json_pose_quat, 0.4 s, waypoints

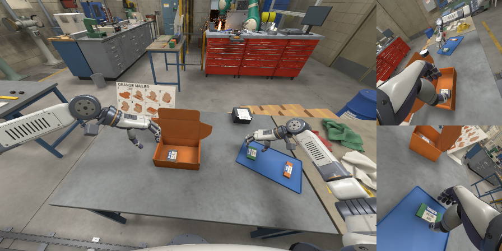R 528 -398 875, 0 0 -100, 50 87 0, 67, tips 15 6 125, 21 87 126, 4 88 125, -12 88 121, -27 88 109. L 436 136 1071, -12 -19 -97, -34 93 -14, 50, tips 15 -14 124, 21 -80 126, 4 -79 125, -12 -80 121, -28 -82 110. Base. Head -2 45. Camera 131 -4 1459, 71 -3 -70, -4 -100 0
{"right": {"position": [0.528, -0.398, 0.875], "rotation": [0.001, 0.258, 0.966, 0.000], "gripper": 0.067, "thumb": [0.015, 0.006, 0.125], "index": [0.021, 0.087, 0.126], "middle": [0.004, 0.088, 0.125], "ring": [-0.012, 0.088, 0.121], "little": [-0.027, 0.088, 0.109]}, "left": {"position": [0.436, 0.136, 1.071], "rotation": [0.076, 0.167, -0.979, 0.086], "gripper": 0.050, "thumb": [0.015, -0.014, 0.124], "index": [0.021, -0.080, 0.126], "middle": [0.004, -0.079, 0.125], "ring": [-0.012, -0.080, 0.121], "little": [-0.028, -0.082, 0.110]}, "base": [0.000, 0.000, 0.000], "head": [-0.043, 0.782]}

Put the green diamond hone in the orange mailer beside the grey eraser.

{"right": {"position": [0.530, -0.400, 0.820], "rotation": [0.001, 0.255, 0.967, 0.000], "thumb": [0.015, 0.005, 0.124], "index": [0.021, 0.088, 0.126], "little": [-0.028, 0.090, 0.109]}, "left": {"thumb": [0.015, -0.014, 0.125], "index": [0.022, -0.080, 0.125]}}
